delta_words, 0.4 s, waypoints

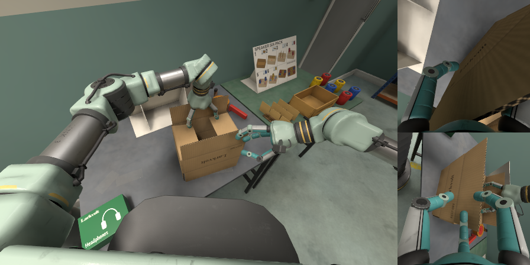R 148 414 302, -78 58 22, -5 -41 91, 44, tips 0 -30 147, 26 15 147, -26 15 147. L -6 487 505, -8 99 15, 99 9 -6, 97, tips 0 87 143, 17 -10 147, -56 -29 148. Base. Head 3 50. Camera 687, 0 77 64, 100 0 0

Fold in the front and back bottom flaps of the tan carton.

R left 81 up 3 near 9 tipaway 2 cw 7 tipleft 7 open 1t500499501i500500500m500500500 L down 2 tipaway 0 close 1t500500501i500500500m501501500
